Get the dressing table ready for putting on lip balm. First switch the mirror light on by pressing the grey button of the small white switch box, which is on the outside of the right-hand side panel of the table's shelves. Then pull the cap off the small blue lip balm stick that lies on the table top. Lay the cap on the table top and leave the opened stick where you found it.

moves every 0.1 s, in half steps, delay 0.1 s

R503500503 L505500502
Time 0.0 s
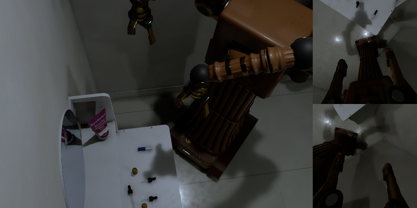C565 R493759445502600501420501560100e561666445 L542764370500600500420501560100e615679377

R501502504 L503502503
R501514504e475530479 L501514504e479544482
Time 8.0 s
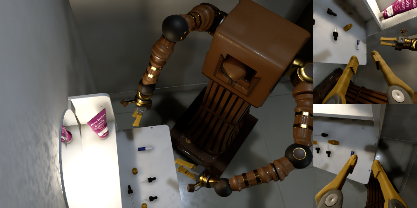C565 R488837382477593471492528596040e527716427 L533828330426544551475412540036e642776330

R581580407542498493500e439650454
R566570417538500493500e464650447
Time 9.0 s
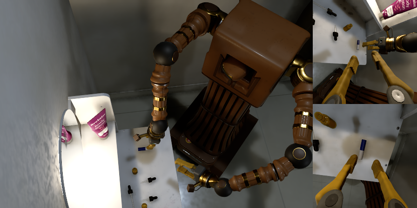C565 R502853363483598499492499600040e520741417 L533828330426544551475412540036e642776330

R502544487498496501500
R503568484498494501500
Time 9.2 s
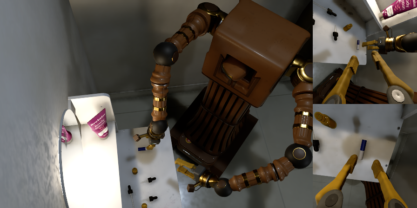C565 R502854363483598499492500600040e520741417 L533828330426544551475412540036e642776330

R503576486498494501500
R504568492
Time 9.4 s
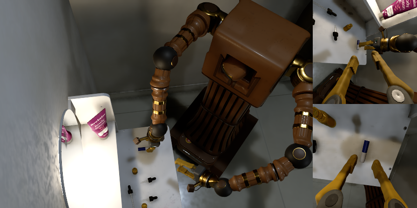C565 R502860361483598499491500600040e520746416 L533828330426544551475412540036e642776330

R506554498
R504534501
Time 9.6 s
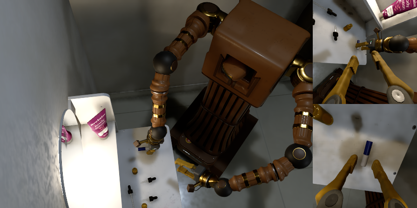C565 R502866360483598498490500599040e520752414 L533828330426544551475412540036e642776330

hold
R503506503
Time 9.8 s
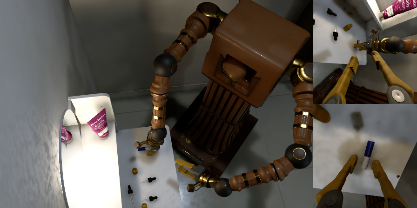C565 R502868360483598498489500599040e520756414 L533828330426544551475412540036e642776330

hold
hold
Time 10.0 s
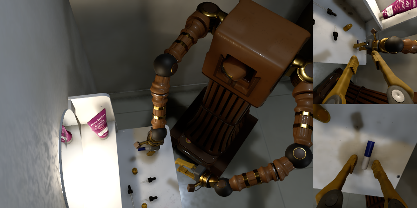C565 R502868360483598498489500599040e520756414 L533828331426544551475412540036e642776330

R503504503498500501490
R503504503498500501490
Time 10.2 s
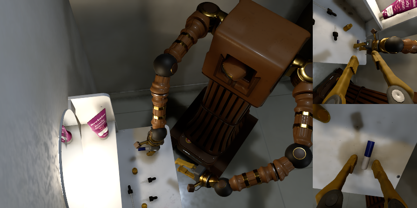C565 R502868360483598498489500599040e520756414 L533828331426544551475412540036e642776330

R503504503498500501490
R503504501498498501469
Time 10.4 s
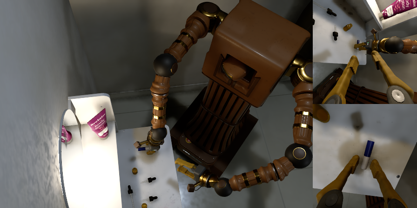C565 R502869360483598498490500599031e520756414 L533828331426544551475412540036e642776330

hold
hold
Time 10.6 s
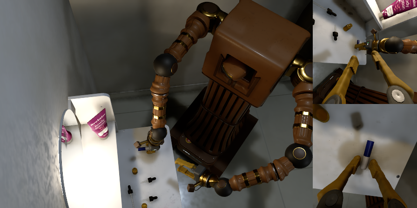C565 R502869360483598498489500599016e520756414 L533828331426544551475412540036e642776330

hold
hold
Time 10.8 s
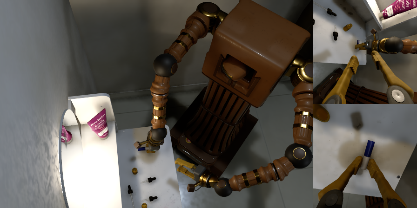C565 R502869360483598498489500599015e520756414 L533828331426544551475412540036e642776330

R504492501 L501500504
R508478499 L496504506
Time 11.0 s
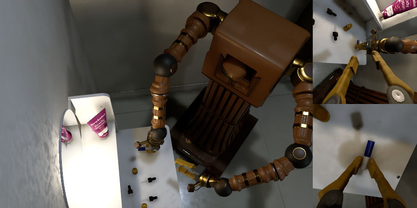C565 R502869360483598498489500599015e520756414 L533828331426544551475412540036e642776330

R519458493493492498500e502492499 L489510506
R534436488486482497500 L483516511
